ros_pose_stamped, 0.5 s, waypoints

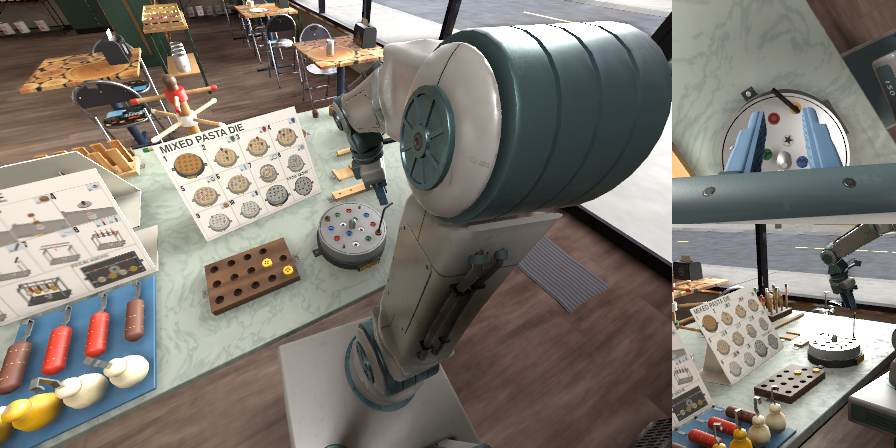R 382 -117 205, -15 -34 -93, -94 35 2, 30. Camera -4 127 627, 61 -19 -77, -30 -95 0
pose: {position: {x: 0.3820, y: -0.1172, z: 0.2054}, orientation: {x: 0.564, y: -0.804, z: 0.098, w: 0.161}}
gripper: {position: 0.0304}

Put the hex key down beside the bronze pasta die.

pose: {position: {x: 0.3927, y: -0.1116, z: 0.2073}, orientation: {x: 0.313, y: -0.894, z: 0.091, w: 0.306}}
